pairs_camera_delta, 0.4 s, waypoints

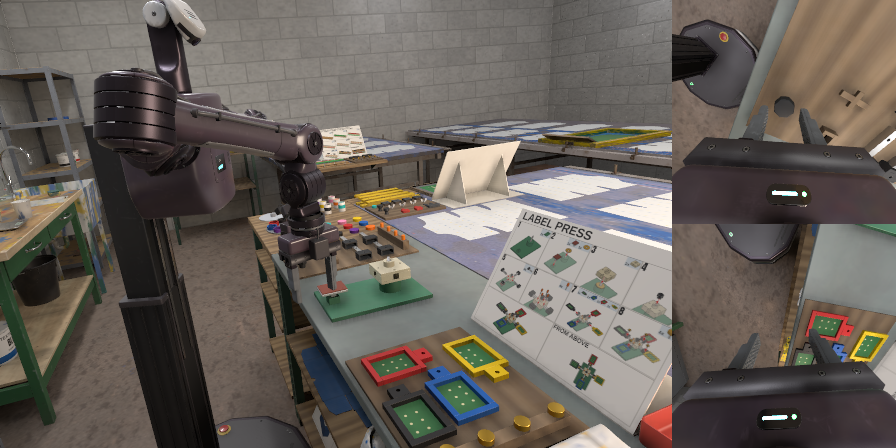R -42 129 836, 9 95 29, 82 -24 53, 70. L -121 102 1464, 9 95 29, 74 -26 62, 44. Base. Camera 575, -9 -95 -29

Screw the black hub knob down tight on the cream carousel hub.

R: position x=+0 y=+0 z=+0 | L: position x=+2 y=+25 z=+8 rotation rx=-0.1 ry=-0.5 rz=-0.1 | base forward=+0 left=+0 turn_left=+0.0
